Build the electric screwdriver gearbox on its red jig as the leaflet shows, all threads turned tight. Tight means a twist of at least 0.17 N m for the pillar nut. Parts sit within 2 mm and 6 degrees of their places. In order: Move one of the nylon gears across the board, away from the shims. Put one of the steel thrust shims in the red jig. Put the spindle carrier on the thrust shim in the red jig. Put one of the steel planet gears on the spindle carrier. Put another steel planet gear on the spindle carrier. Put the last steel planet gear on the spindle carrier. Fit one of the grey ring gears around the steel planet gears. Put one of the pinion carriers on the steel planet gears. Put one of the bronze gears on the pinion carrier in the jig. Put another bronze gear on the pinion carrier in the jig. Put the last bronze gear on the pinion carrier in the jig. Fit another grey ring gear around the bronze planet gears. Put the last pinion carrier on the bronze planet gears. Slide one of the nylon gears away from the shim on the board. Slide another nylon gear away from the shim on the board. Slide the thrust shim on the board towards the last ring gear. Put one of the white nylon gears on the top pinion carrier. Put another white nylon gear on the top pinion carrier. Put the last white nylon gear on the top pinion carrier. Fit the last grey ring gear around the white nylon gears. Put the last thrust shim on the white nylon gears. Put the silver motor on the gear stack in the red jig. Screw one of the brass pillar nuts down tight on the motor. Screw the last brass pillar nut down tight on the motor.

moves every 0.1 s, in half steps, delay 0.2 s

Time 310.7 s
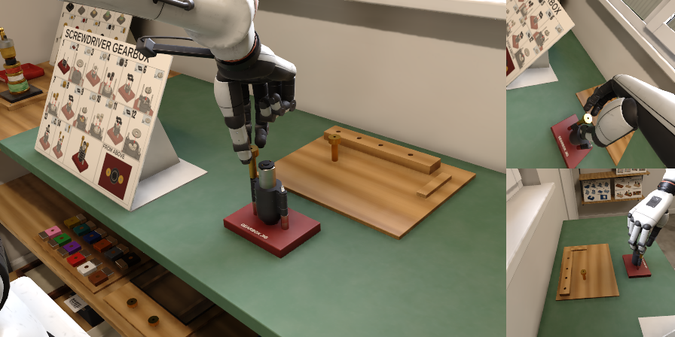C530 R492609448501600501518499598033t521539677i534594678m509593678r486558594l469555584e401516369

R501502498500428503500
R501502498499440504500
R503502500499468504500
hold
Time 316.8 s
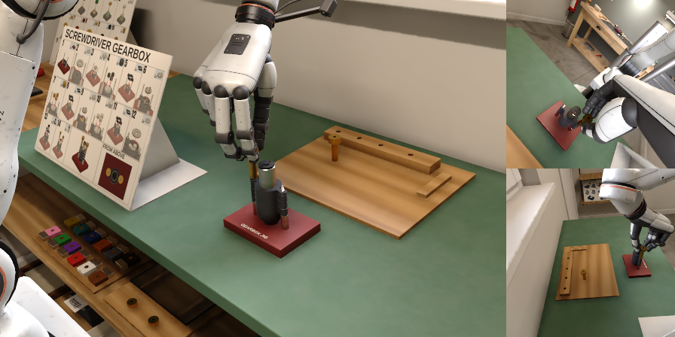C530 R493610449500600499451499413019t521546677i534585678m509587678r486561579l469560572e437529406

Rt500493500i500508500m500507500r500497504l500500503
Rt500495500m500505500r500497509l501497507
Rr500497509l502495506
Rr500499503l501497506
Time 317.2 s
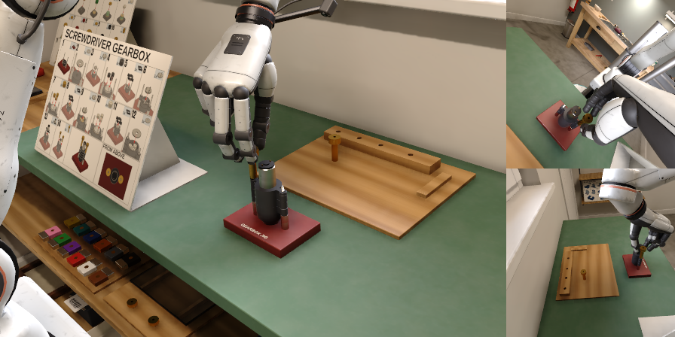C530 R493610449500600499451499413026t521542677i534589678m509591678r486560580l469560573e437529406

Rr500500503l500500504
Rr500500503l500501504
Rl500500503
R500494497r500500503
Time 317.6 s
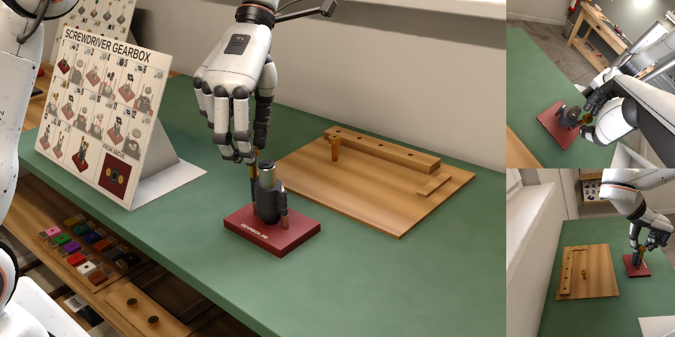C530 R493610449500600499451499413033t521539677i534594678m509594678r486557588l469556581e437529406

R500492497r500500503l501499501
R500490497
R498492499500482500500
R498496499502452501500
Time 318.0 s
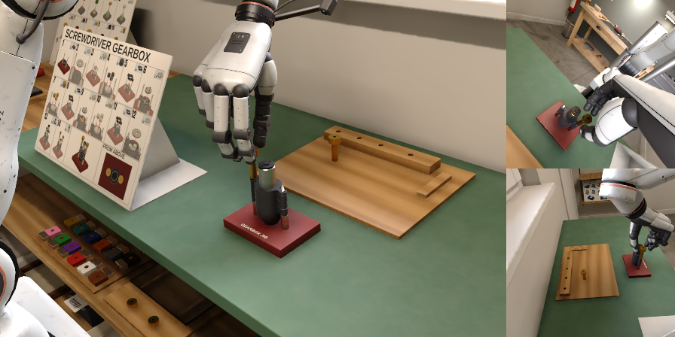C530 R493609449499600499451499413033t521539677i534594678m509594678r486557593l470555584e437529406

R497498498502426501500
R497496498501408498500
R496496499500400497500
R496496499501398498500
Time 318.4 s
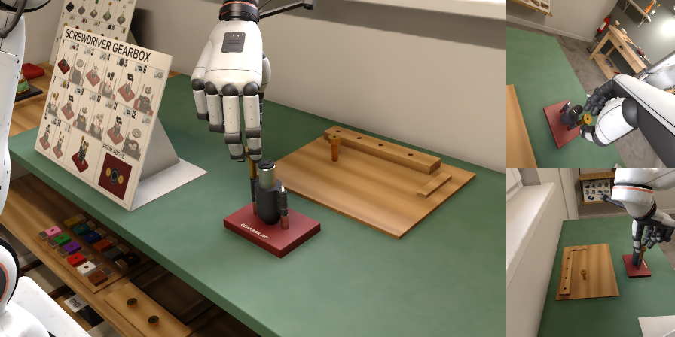C530 R493609449499600499489499401033t521539677i534594678m509594678r486557594l470555585e431526404

R496496499501398498500
R497496498501400498500
R497496498501400498500
R497496498501400498500
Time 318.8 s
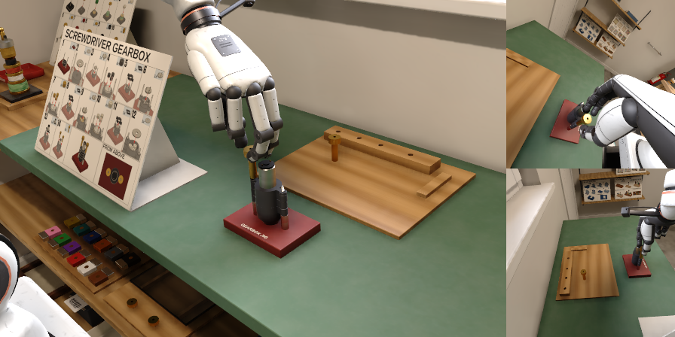C530 R492609449500600499561500421033t521539677i534594678m509594678r486557594l470555585e417519391

R498496496504400498500
R499498494504400498500
R499498494504412498500
R500496497504434498500
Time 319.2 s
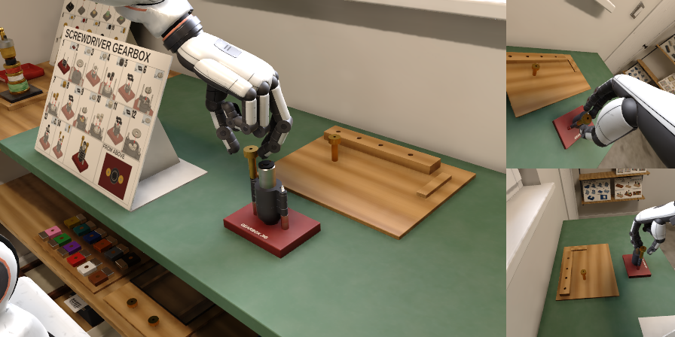C530 R492609449500600499599500485033t521539677i534594678m509594678r486557594l470555585e405516371

R500496497503448500500
R500498497503450500500
R501498496504452501500
R502496497504458501500
